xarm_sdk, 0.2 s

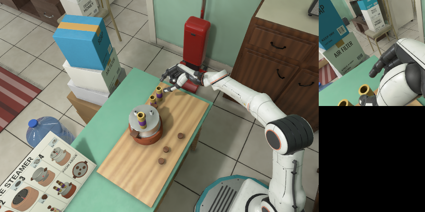R 759 -248 148, 55 63 -55, 75 -67 -1, 28, tips 21 32 177, 22 101 179, 9 62 105, -14 57 94, -31 55 85. Camera 356 289 1090, 32 -38 -87, -82 -57 -5
arm.set_servo_cartesian([758.6, -247.6, 148.3, -178.6, -56.7, 47.1])
arm.set_gripper_position(175)
arm.move_thumb(21.3, 32.1, 176.6)
arm.move_index(21.7, 101.2, 178.5)
arm.move_middle(8.8, 61.8, 105.1)
arm.move_ring(-14.4, 56.8, 93.7)
arm.move_little(-30.7, 55.0, 84.5)

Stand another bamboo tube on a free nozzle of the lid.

arm.set_servo_cartesian([765.9, -241.3, 134.2, -178.5, -56.7, 47.0])
arm.set_gripper_position(173)
arm.move_thumb(21.3, 32.0, 176.5)
arm.move_index(22.0, 100.3, 178.4)
arm.move_middle(8.7, 62.0, 105.4)
arm.move_ring(-14.5, 56.9, 93.6)
arm.move_little(-29.8, 55.7, 83.9)
